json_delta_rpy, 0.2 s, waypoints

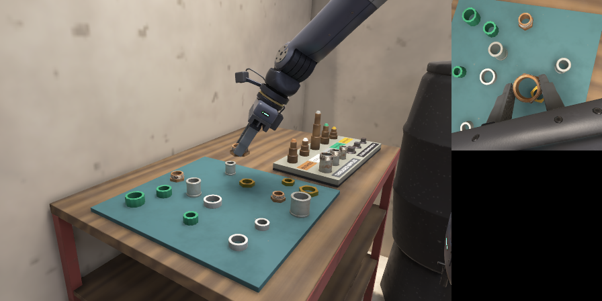R 598 24 931, 43 26 -86, 51 -86 0, 39. Base. Camera 204 628 1168, 55 -77 -32, -81 -59 0

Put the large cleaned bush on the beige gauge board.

{"arm": {"position": {"x": -23.4, "y": -98.3, "z": 17.6}, "rotation": {"roll": 0.2, "pitch": 0.1, "yaw": -17.0}, "grip": 0.27}, "base": {"forward": 0.6, "left": 0.4, "turn_left": 0.0}}
